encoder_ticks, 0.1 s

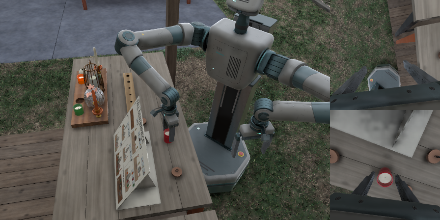R joints 101 23 -114 112 -88 66 -63, 546 -40 50, 0 0 -100, -49 -87 0, 70. L joints 123 61 -123 133 -83 79 -65, 464 349 146, 0 2 -100, 74 -67 -1, 128. Torso joints 685. Base. Camera 1237 485 1065, -56 -45 -70, -63 77 2
3202,2306,747,3327,1041,2802,1326,70,3453,2745,650,3561,1105,2953,1305,128,685,0,0,2048

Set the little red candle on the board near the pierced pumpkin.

3202,2306,747,3327,1041,2802,1326,30,3453,2745,649,3562,1106,2954,1305,128,685,0,0,2048
